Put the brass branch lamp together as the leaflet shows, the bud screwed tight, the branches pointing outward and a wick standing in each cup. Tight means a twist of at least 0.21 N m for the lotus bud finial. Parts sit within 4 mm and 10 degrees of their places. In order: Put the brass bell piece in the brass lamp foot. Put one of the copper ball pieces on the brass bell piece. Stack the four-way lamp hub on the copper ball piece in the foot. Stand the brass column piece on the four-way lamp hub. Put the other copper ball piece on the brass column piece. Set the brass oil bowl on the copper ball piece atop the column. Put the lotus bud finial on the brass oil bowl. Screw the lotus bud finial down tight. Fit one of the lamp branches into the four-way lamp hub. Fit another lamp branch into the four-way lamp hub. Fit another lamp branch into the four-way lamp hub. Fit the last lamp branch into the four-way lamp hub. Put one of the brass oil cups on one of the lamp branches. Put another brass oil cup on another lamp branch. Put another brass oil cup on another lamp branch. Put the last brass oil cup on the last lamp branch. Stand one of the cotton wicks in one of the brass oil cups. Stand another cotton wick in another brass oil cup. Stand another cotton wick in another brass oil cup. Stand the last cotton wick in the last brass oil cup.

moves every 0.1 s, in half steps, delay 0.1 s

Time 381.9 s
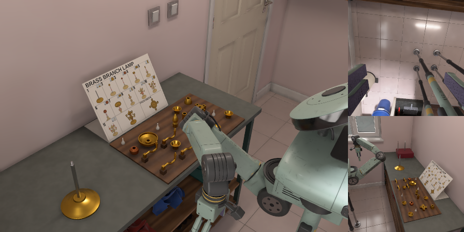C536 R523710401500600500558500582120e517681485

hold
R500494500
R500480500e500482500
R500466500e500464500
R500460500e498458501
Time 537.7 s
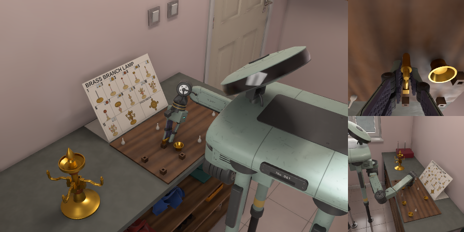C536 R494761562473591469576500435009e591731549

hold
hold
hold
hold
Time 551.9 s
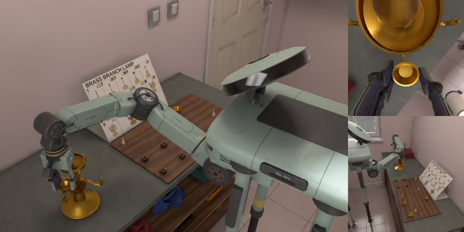C536 R406720450500600502599500485043e469680511

R495500491
R494500492503500500500
R495502491503500500500
R495504491503500500500
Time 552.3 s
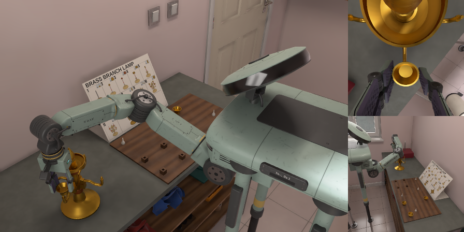C536 R405720448501600504599500486043e467680508

R494504492503500500500
R495506494
R499508496
R500512500
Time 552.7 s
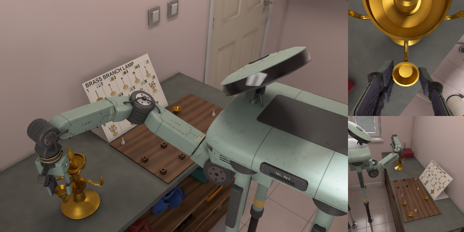C536 R404722447501600505599500486043e466680506

R500512503
R501510504
R501510502
R500508500
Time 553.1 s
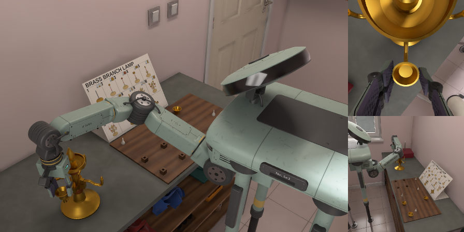C536 R405724447501600505599500486043e466681507

R500504500502500499500
hold
hold
R500502503500500500517
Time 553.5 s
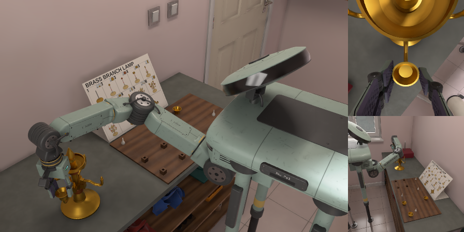C536 R405724447501600506599500486043e466681507

hold
hold
hold
hold
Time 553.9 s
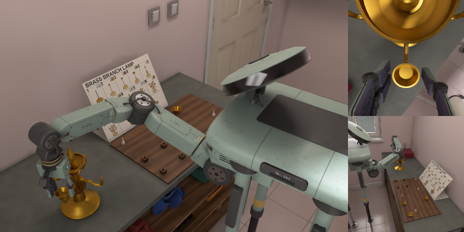C536 R404725448501600506599500486061e466681507

hold
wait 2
R500484500
R503464500
R518440506
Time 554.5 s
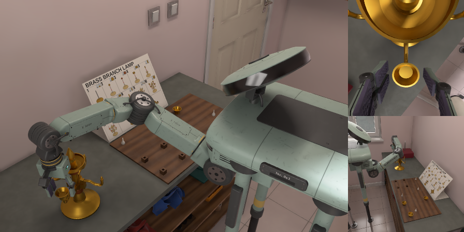C536 R405722448501600506599500486060e466680506

R537422516
R567422530
R592436540500500500500
R605454553
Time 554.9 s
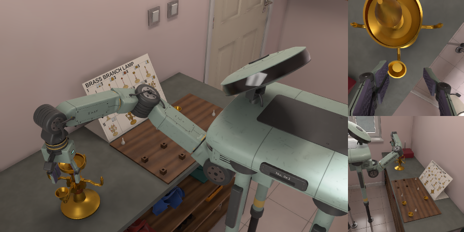C536 R415707452501600505599500486060e476671515

R605472563499500498500
R598490579
R590502594
R578514605497500497500
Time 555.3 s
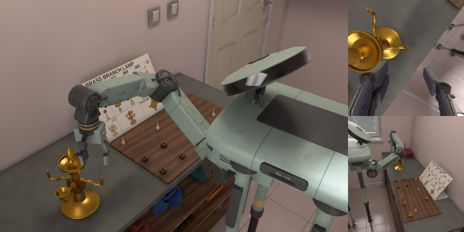C536 R437702468499600505599501486060e493671534

R567522611
R558530616
R553532615500498497500
R550534618e606530552
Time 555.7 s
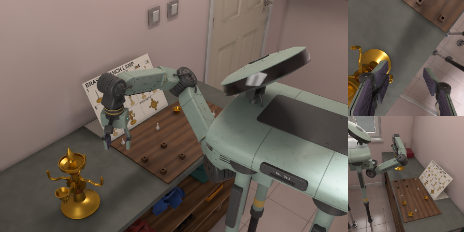C536 R451706492500600504599501486060e512681551

R551536619e623510537
R548536616499500498500e621510526
R548536616e619508514
R547534615e604516509
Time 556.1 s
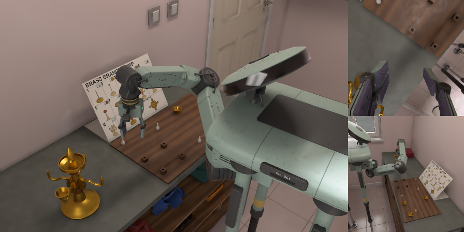C536 R461714517500600503599500487060e539683557

R547534615500500500500e599510500
R548536616e590518498
R550534615500498500500e580514493
R547534615e569510489
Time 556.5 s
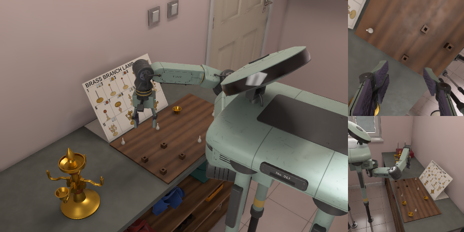C536 R471722543500600502599500487060e558687557

R547534618e556518492
R546534613e544530497
R547536615500500500500e539510491
R548536616e531502490
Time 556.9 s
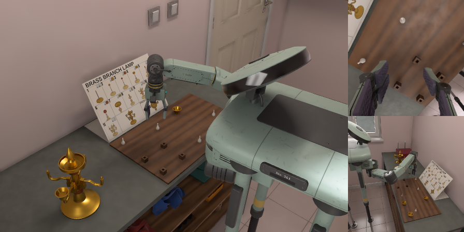C536 R481730568500600501599500488060e569691556

R547534615
R546534613
R548536616
R548538616500498500500
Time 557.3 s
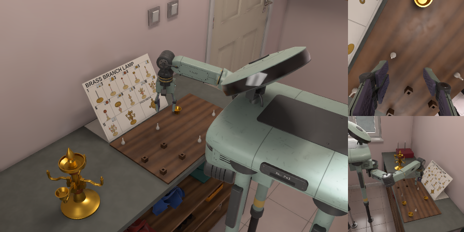C536 R492737594500600500599500488060e572695556

R544542612
R537544597
R531546584
R518540555
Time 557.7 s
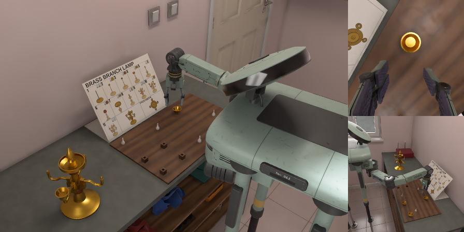C536 R501746616500600499599500489060e568701559

R507534530
R500518513
hold
hold
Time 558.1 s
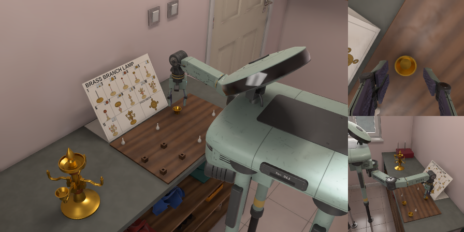C536 R503752623500600500599500489060e567704560

hold
R499518498
R499536498
R499540498
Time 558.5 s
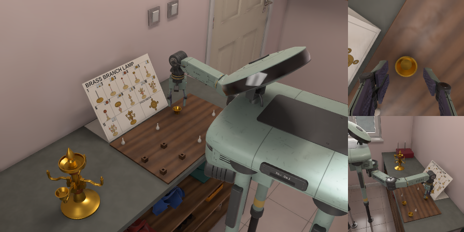C536 R503755622500600500599500489060e568706560

R499532498
R499520498
hold
hold
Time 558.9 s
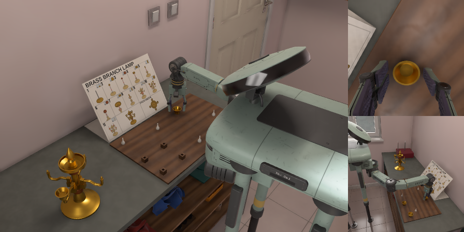C536 R503761622500600500599500489060e568708560

R500498500500500500476
hold
hold
hold
